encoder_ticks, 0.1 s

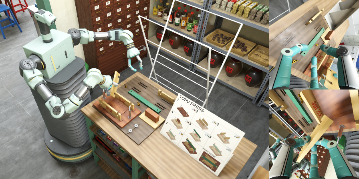R joints 69 21 -52 105 -129 101 30, 492 46 194, 8 63 -77, -96 -16 -22, 7, tips 0 -18 146, 4 5 144, -9 5 143. L joints 66 56 -44 114 -139 98 -4, 570 268 219, 58 -28 -76, 71 -29 64, 40, tips 0 28 146, 24 -14 146, -24 -14 147. Torso joints 350. Base. Camera 1169 -868 1243, -35 63 -69, 87 49 1
2831,2282,1453,3243,576,3194,2391,7,0,-18,146,4,5,144,-9,5,143,2797,2684,1543,3341,462,3158,1998,40,0,28,146,24,-14,146,-24,-14,147,350,0,0,2048

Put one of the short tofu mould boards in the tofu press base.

2975,2236,1301,3247,501,3407,2598,0,0,-4,139,-3,-9,136,-5,-1,140,2799,2683,1541,3341,460,3159,1997,40,0,28,146,24,-14,146,-25,-14,147,350,0,0,2048
